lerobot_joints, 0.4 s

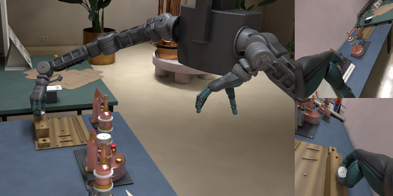R joints 40 63 -55 37 128 -57 -86, 498 -652 102, 0 0 -100, 83 55 0, 33, tips 15 23 124, 25 71 125, 6 71 125, -10 42 56. L joints 4 57 16 131 89 -91 -18, 390 300 397, 0 0 -100, -58 82 0, 96, tips 15 12 123, 21 -106 124, 4 -106 125, -13 -107 122. Torso joints 413. Base. Camera 1390 920 851, -68 -64 -35, -70 71 5
{"right_j1.pos": 39.8, "right_j2.pos": 62.9, "right_j3.pos": -55.4, "right_j4.pos": 36.8, "right_j5.pos": 128.0, "right_j6.pos": -56.9, "right_j7.pos": -86.2, "right_grip.pos": 34, "right_thumb_x.pos": 15.0, "right_thumb_y.pos": 22.8, "right_thumb_z.pos": 124.1, "right_index_x.pos": 25.0, "right_index_y.pos": 70.7, "right_index_z.pos": 125.2, "right_middle_x.pos": 6.3, "right_middle_y.pos": 71.2, "right_middle_z.pos": 124.8, "right_ring_x.pos": -10.0, "right_ring_y.pos": 42.4, "right_ring_z.pos": 56.3, "left_j1.pos": 4.0, "left_j2.pos": 57.3, "left_j3.pos": 16.3, "left_j4.pos": 131.0, "left_j5.pos": 88.5, "left_j6.pos": -90.5, "left_j7.pos": -17.8, "left_grip.pos": 100, "left_thumb_x.pos": 15.1, "left_thumb_y.pos": 12.0, "left_thumb_z.pos": 123.1, "left_index_x.pos": 21.1, "left_index_y.pos": -105.7, "left_index_z.pos": 124.2, "left_middle_x.pos": 4.0, "left_middle_y.pos": -106.2, "left_middle_z.pos": 125.3, "left_ring_x.pos": -12.5, "left_ring_y.pos": -106.9, "left_ring_z.pos": 121.5, "t1.pos": 413.1, "forward.pos": 0.0, "left.pos": 0.0, "turn_left.pos": 0.0}

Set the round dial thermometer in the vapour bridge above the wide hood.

{"right_j1.pos": 39.6, "right_j2.pos": 65.3, "right_j3.pos": -55.2, "right_j4.pos": 40.4, "right_j5.pos": 127.5, "right_j6.pos": -56.8, "right_j7.pos": -83.9, "right_grip.pos": 19, "right_thumb_x.pos": 19.9, "right_thumb_y.pos": 58.8, "right_thumb_z.pos": 110.1, "right_index_x.pos": 21.8, "right_index_y.pos": 50.7, "right_index_z.pos": 119.2, "right_middle_x.pos": 5.7, "right_middle_y.pos": 53.2, "right_middle_z.pos": 117.8, "right_ring_x.pos": -10.0, "right_ring_y.pos": 43.0, "right_ring_z.pos": 55.7, "left_j1.pos": 4.1, "left_j2.pos": 57.3, "left_j3.pos": 16.3, "left_j4.pos": 131.0, "left_j5.pos": 88.5, "left_j6.pos": -90.5, "left_j7.pos": -17.8, "left_grip.pos": 100, "left_thumb_x.pos": 15.0, "left_thumb_y.pos": 12.0, "left_thumb_z.pos": 123.1, "left_index_x.pos": 21.1, "left_index_y.pos": -105.6, "left_index_z.pos": 124.2, "left_middle_x.pos": 4.0, "left_middle_y.pos": -106.2, "left_middle_z.pos": 125.3, "left_ring_x.pos": -12.6, "left_ring_y.pos": -106.9, "left_ring_z.pos": 121.5, "t1.pos": 413.0, "forward.pos": 0.0, "left.pos": 0.0, "turn_left.pos": 0.0}
